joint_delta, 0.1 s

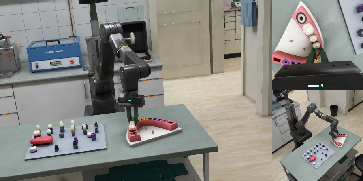R joints -19 44 61 0 75 43, 644 138 938, 0 0 -100, -40 -91 0, 18. Torso joints 377. Base. Camera 2191 44 1567, -95 7 -30, 10 99 -8

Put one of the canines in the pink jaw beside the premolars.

R500500504499493500482 B500500500
